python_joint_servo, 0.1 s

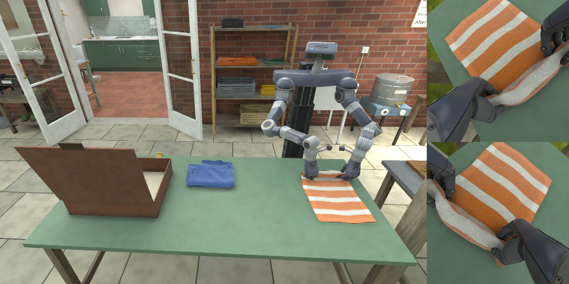R joints 22 64 -69 63 63 -87 33, 541 -92 836, -55 11 -83, 84 11 -54, 5, tips 15 38 124, 22 57 125, 4 58 125, -13 53 122, -28 55 109. L joints 20 62 -64 62 59 -89 31, 541 89 836, -55 -10 -83, -83 12 54, 3, tips 17 -39 123, 20 -58 125, 4 -56 125, -12 -53 122, -28 -55 110. Torso joints 549. Base. Camera 1671 -611 1744, -85 -5 -52, -5 100 -2
right.servo_j([0.381, 1.119, -1.206, 1.099, 1.092, -1.512, 0.577])
right.gripper.move(0.005)
right.move_thumb(0.015, 0.038, 0.124)
right.move_index(0.022, 0.057, 0.125)
right.move_middle(0.004, 0.058, 0.125)
right.move_ring(-0.013, 0.053, 0.122)
right.move_little(-0.028, 0.055, 0.109)
left.servo_j([0.344, 1.084, -1.125, 1.081, 1.023, -1.549, 0.545])
left.gripper.move(0.003)
left.move_thumb(0.017, -0.039, 0.123)
left.move_index(0.020, -0.058, 0.125)
left.move_middle(0.004, -0.056, 0.125)
left.move_ring(-0.012, -0.053, 0.122)
left.move_little(-0.028, -0.055, 0.110)
torso.move(0.549)
base.move(0.000, 0.000, 0.000)

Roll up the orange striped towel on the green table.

right.servo_j([0.337, 1.149, -1.184, 1.010, 1.128, -1.541, 0.543])
right.gripper.move(0.000)
right.move_thumb(0.019, 0.066, 0.110)
right.move_index(0.020, 0.042, 0.118)
right.move_middle(0.005, 0.051, 0.121)
right.move_ring(-0.013, 0.052, 0.122)
right.move_little(-0.028, 0.054, 0.109)
left.servo_j([0.301, 1.118, -1.103, 0.993, 1.059, -1.574, 0.513])
left.gripper.move(0.000)
left.move_thumb(0.019, -0.066, 0.110)
left.move_index(0.020, -0.042, 0.119)
left.move_middle(0.005, -0.048, 0.122)
left.move_ring(-0.012, -0.052, 0.122)
left.move_little(-0.028, -0.054, 0.110)
